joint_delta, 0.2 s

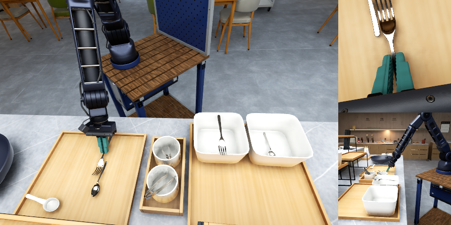R joints -62 33 -9 119 -20 0 -150, 571 493 24, 34 35 -87, 71 -70 0, 7. Camera 567 1003 674, -37 -55 -74, -77 63 -8

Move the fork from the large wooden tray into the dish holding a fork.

R515488518487496526498501
